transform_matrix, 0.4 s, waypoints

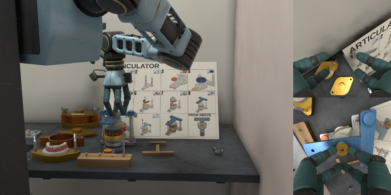R 371 95 135, 2 -4 -100, 93 38 0, 20, tips 18 -17 130, 19 19 130, -19 6 126, -19 -6 127. L 512 320 270, 60 12 -79, 5 -99 -11, 49, tips 18 33 116, 19 -33 116, -19 -32 116, -19 32 116. Base. Camera -428 -743 398, 73 65 -19, 66 -75 -1
right matrix: -0.377 0.926 0.016 0.371 0.925 0.377 -0.044 0.095 -0.047 -0.001 -0.999 0.135; gripper: 0.020; thumb: 0.018 -0.017 0.130; index: 0.019 0.019 0.130; middle: -0.019 0.006 0.126; ring: -0.019 -0.006 0.127
left matrix: 0.797 0.052 0.602 0.512 -0.024 -0.993 0.118 0.320 0.604 -0.108 -0.790 0.270; gripper: 0.049; thumb: 0.018 0.033 0.116; index: 0.019 -0.033 0.116; middle: -0.019 -0.032 0.116; ring: -0.019 0.032 0.116
base: 0.000 0.000 0.000

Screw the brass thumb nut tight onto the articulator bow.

right matrix: -0.232 0.973 0.008 0.369 0.972 0.232 -0.048 0.094 -0.049 -0.004 -0.999 0.135; gripper: 0.006; thumb: 0.019 -0.003 0.124; index: 0.019 -0.004 0.120; middle: -0.019 -0.003 0.122; ring: -0.019 0.004 0.122
left matrix: 0.800 0.052 0.598 0.512 -0.024 -0.993 0.118 0.320 0.600 -0.108 -0.793 0.269; thumb: 0.019 0.031 0.115; ring: -0.019 0.032 0.117
base: 0.000 0.000 -0.001
